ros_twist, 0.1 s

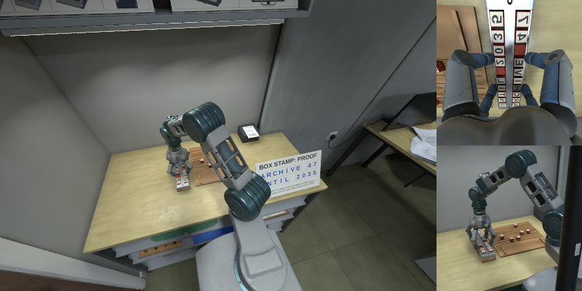R 580 219 48, 1 0 -100, 69 72 1, 83, tips 0 -51 157, 52 0 157, 0 51 157, -51 0 157. Base. Camera 16 142 753, 68 -17 -71, -24 -97 0

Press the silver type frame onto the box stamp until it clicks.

twist: {linear: {x: -0.004, y: 0.001, z: 0.032}, angular: {x: 0.00, y: 0.00, z: 0.00}}
gripper: {position: 0.068}
thumb: {thumb_x: 0.000, thumb_y: 0.000, thumb_z: 0.000}
index: {index_x: 0.000, index_y: 0.000, index_z: 0.000}
middle: {middle_x: 0.000, middle_y: 0.000, middle_z: 0.000}
ring: {ring_x: 0.000, ring_y: 0.000, ring_z: 0.000}
cmd_vel: {linear: {x: 0.000, y: 0.000}, angular: {z: 0.00}}
